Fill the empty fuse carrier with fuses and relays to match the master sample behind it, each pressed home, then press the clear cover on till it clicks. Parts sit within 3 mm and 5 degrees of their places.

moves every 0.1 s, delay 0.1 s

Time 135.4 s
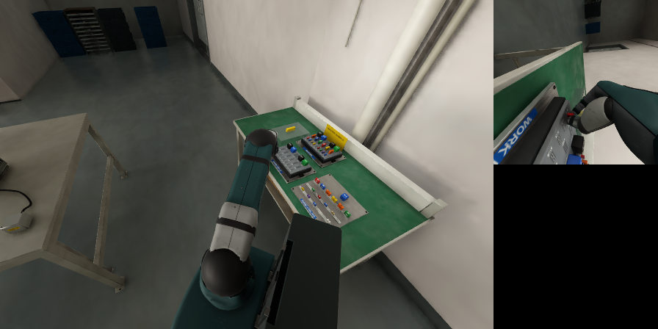C546 R546686467559574532461491592000t514542623i516556627m507545563e510588362 E432546

Rt500496500i500504500
R500497500
R500494500
R500493498t501500500i499502499m500500502
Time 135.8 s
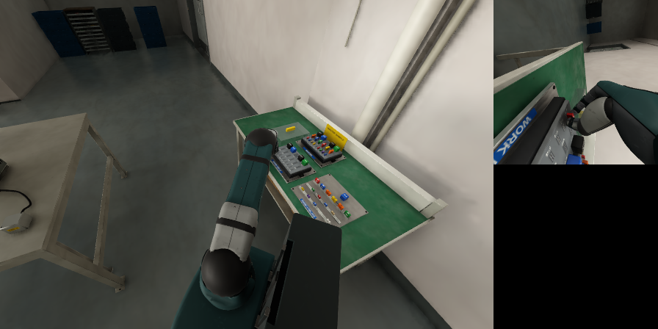C546 R546685467559575531461492592000t514538623i516560627m507545563e510587361 E432546

R501493497t501499500i500500499m500501504
R502495495t501498501m500499504
R503499494i500499500m499498507
R502503496500500500500m499499505
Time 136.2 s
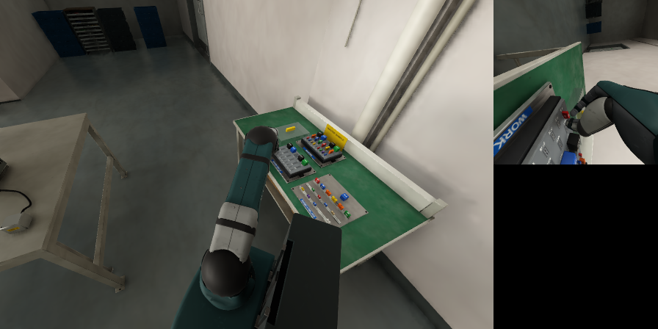C546 R546683465559575531461492592001t515536624i516560626m507545567e510585360 E432546

R501506498i500499500m500501504
R501507499500500500500t500499500m500500502
R501508498m500500502
Ri500498499
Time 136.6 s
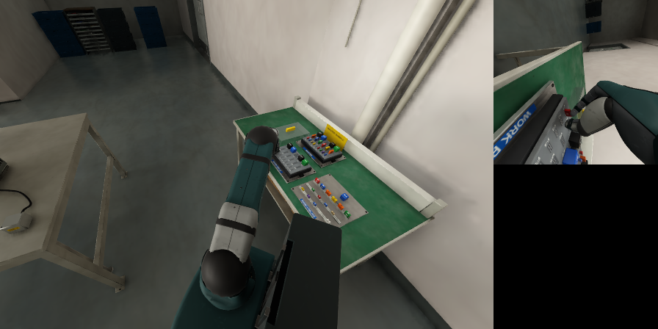C546 R547684465559574532462492592002t515535624i515561626m506544572e511585361 E432546

R500507499m500500502
Ri500497499
Ri500496499
Ri501496499
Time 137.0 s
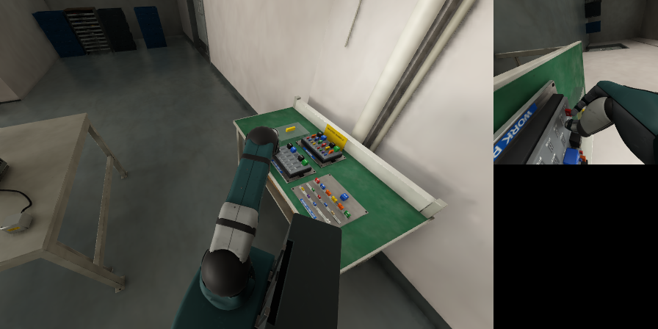C546 R547684465559574532462491592003t515535624i515561626m506544574e511586361 E432546

hold
Ri501495499
R500505499
R500501499
